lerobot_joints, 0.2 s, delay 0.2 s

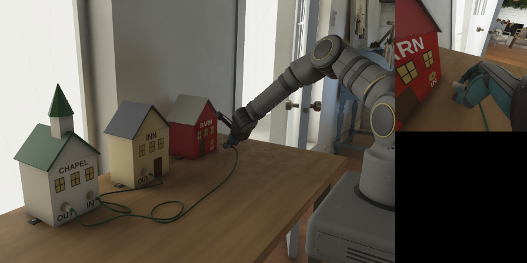R joints 44 61 31 83 63 -40 -13, 610 -285 791, 62 -3 -79, -4 -100 1, 3, tips 14 27 91, 16 46 93, 6 38 52. Torso joints 505. Base. Camera 16 754 1181, 55 -79 -27, -82 -57 0
{"j1.pos": 44.5, "j2.pos": 61.4, "j3.pos": 31.4, "j4.pos": 83.5, "j5.pos": 63.2, "j6.pos": -40.5, "j7.pos": -12.8, "grip.pos": 3, "thumb_x.pos": 14.0, "thumb_y.pos": 26.7, "thumb_z.pos": 90.7, "index_x.pos": 15.6, "index_y.pos": 45.9, "index_z.pos": 92.9, "middle_x.pos": 5.5, "middle_y.pos": 38.3, "middle_z.pos": 52.1, "t1.pos": 505.4, "forward.pos": 0.0, "left.pos": 0.0, "turn_left.pos": 0.0}

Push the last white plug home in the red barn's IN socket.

{"j1.pos": 44.1, "j2.pos": 62.0, "j3.pos": 31.4, "j4.pos": 82.3, "j5.pos": 63.5, "j6.pos": -40.5, "j7.pos": -13.3, "grip.pos": 0, "thumb_x.pos": 15.0, "thumb_y.pos": 36.7, "thumb_z.pos": 84.7, "index_x.pos": 18.6, "index_y.pos": 32.9, "index_z.pos": 82.9, "middle_x.pos": 5.6, "middle_y.pos": 38.5, "middle_z.pos": 52.4, "t1.pos": 505.4, "forward.pos": 0.1, "left.pos": -0.1, "turn_left.pos": 0.0}
